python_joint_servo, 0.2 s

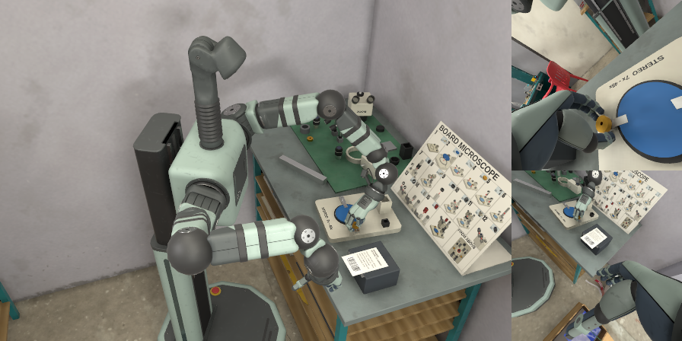R joints 162 57 27 107 64 -49 -75, 378 -306 254, -48 5 -88, 71 60 -35, 81, tips 13 -10 103, 18 89 104, 3 90 105, -11 90 102. L joints 111 6 5 74 -39 -58 -103, 477 119 41, -1 1 -100, 65 76 0, 30, tips 13 -18 104, 20 -61 105, 5 -61 105, -9 -36 49. Torso joints 705. Base. Camera 432 -1028 1209, -19 75 -64, 98 21 -4
right.servo_j([2.835, 0.989, 0.474, 1.862, 1.109, -0.856, -1.300])
right.gripper.move(0.081)
right.move_thumb(0.013, -0.010, 0.103)
right.move_index(0.018, 0.089, 0.104)
right.move_middle(0.003, 0.090, 0.105)
right.move_ring(-0.011, 0.090, 0.102)
left.servo_j([1.941, 0.098, 0.082, 1.296, -0.678, -1.010, -1.799])
left.gripper.move(0.030)
left.move_thumb(0.013, -0.018, 0.104)
left.move_index(0.020, -0.061, 0.105)
left.move_middle(0.005, -0.061, 0.105)
left.move_ring(-0.009, -0.036, 0.049)
torso.move(0.705)
base.move(0.000, 0.000, 0.000)

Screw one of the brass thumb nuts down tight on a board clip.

right.servo_j([2.835, 0.989, 0.473, 1.861, 1.108, -0.855, -1.301])
right.move_middle(0.003, 0.089, 0.105)
left.servo_j([2.044, 0.189, 0.087, 1.545, -0.568, -0.654, -1.585])
left.gripper.move(0.032)
left.move_thumb(0.013, -0.017, 0.104)
left.move_middle(0.005, -0.062, 0.105)
left.move_ring(-0.009, -0.035, 0.054)
